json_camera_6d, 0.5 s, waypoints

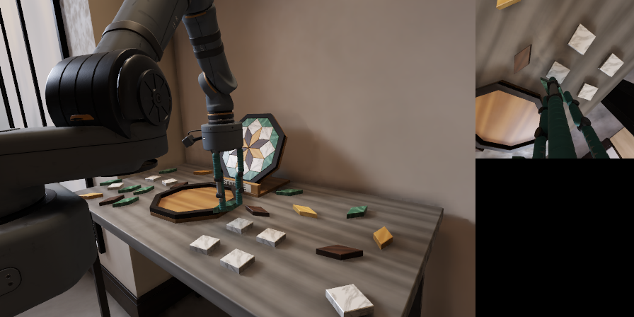R -25 108 681, 7 98 21, 55 13 -82, 41. Base. Camera 317, -6 -98 -21
{"arm": {"position": [-0.025, 0.108, 0.681], "rotation": [0.832, -0.173, 0.526, 0.549, 0.134, -0.825], "gripper": 0.041}, "base": [0.000, 0.000, 0.000]}

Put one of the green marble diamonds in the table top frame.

{"arm": {"position": [-0.079, 0.102, 0.758], "rotation": [0.850, -0.171, 0.498, 0.522, 0.144, -0.841], "gripper": 0.039}, "base": [0.000, 0.000, 0.000]}
